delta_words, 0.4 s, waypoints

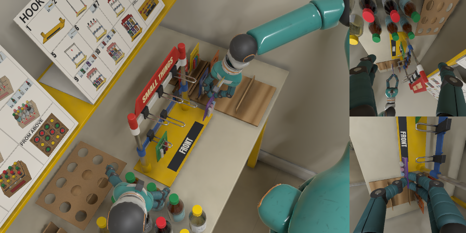R 61 1014 710, -29 95 8, -84 -29 47, 0, tips 0 -8 145, 12 7 147, -12 7 146. L -147 906 376, -5 76 64, -87 -35 34, 126, tips 0 75 145, 12 -74 147, -12 -74 147. Base. Camera 1208, -5 85 53, 100 6 0

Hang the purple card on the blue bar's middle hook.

R left 64 down 32 near 76 tipleft 1t500515492i500488495m500488494 L up 1 tipaway 0 B500500500
